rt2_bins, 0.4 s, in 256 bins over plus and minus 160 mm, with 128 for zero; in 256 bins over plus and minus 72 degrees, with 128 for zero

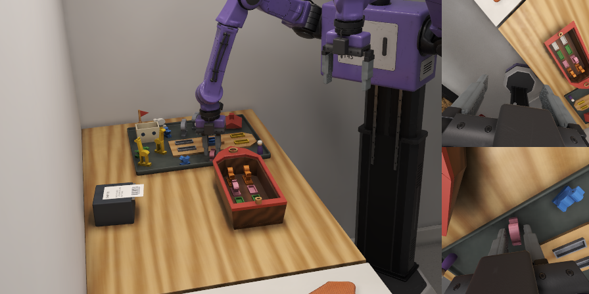R 438 -396 860, 0 0 -100, 51 -86 0, 30. L 586 175 1246, 0 0 -100, 0 -100 0, 94. Base. Camera 1914 874 1739, -70 -59 -41, -62 78 -4

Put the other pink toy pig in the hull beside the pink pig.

0 128 128 127 128 128 128 173 128 128 128 128 128 128 0 128 128 128
